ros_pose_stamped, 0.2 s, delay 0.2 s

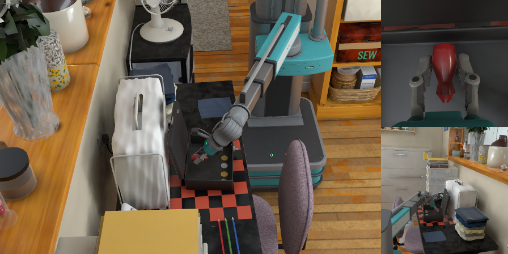R 714 -425 54, -3 -65 -76, -100 5 -1, 28. Camera 2024 -366 1431, -73 -4 -68, -1 100 -5
pose: {position: {x: 0.7136, y: -0.4252, z: 0.0543}, orientation: {x: 0.645, y: -0.680, z: 0.244, w: 0.251}}
gripper: {position: 0.0278}

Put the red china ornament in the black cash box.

pose: {position: {x: 0.7137, y: -0.4247, z: 0.0184}, orientation: {x: 0.643, y: -0.678, z: 0.249, w: 0.256}}
gripper: {position: 0.0183}
